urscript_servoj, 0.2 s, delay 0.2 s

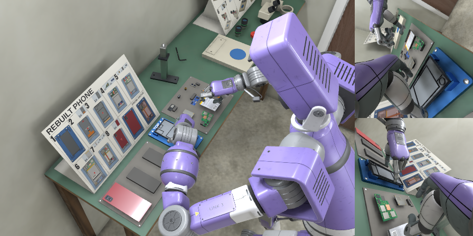R joints 38 65 -30 132 35 -31 14, 468 -151 65, 47 18 -87, 59 66 46, 25, tips 16 19 107, 16 75 107, 6 43 74, -10 40 66. L joints 82 43 -69 117 50 -49 -29, 507 24 39, 56 -1 -83, -1 100 -1, 55, tips 15 1 124, 15 -95 125, 6 -44 74, -10 -40 66. Torso joints 407. Base. Camera 87 708 1159, 32 -52 -79, -85 -53 0
servoj([0.6635, 1.1394, -0.5234, 2.3050, 0.6151, -0.5364, 0.2421]) # right
rq_move(188) # right
set_thumb([0.016, 0.019, 0.107]) # right
set_index([0.016, 0.075, 0.107]) # right
set_middle([0.006, 0.043, 0.074]) # right
set_ring([-0.010, 0.040, 0.066]) # right
servoj([1.4225, 0.7482, -1.2046, 2.0381, 0.8745, -0.8588, -0.5066]) # left
rq_move(108) # left
set_thumb([0.015, 0.001, 0.124]) # left
set_index([0.015, -0.095, 0.125]) # left
set_middle([0.006, -0.044, 0.074]) # left
set_ring([-0.010, -0.040, 0.066]) # left
set_torso([0.407])
set_base([0.000, 0.000, 0.0000])

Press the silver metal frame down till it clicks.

servoj([0.6630, 1.1382, -0.5244, 2.3041, 0.6143, -0.5363, 0.2416]) # right
servoj([1.4032, 0.6234, -1.1305, 2.0225, 0.7164, -1.1539, -0.0219]) # left
rq_move(107) # left
set_base([0.000, 0.000, -0.0001])
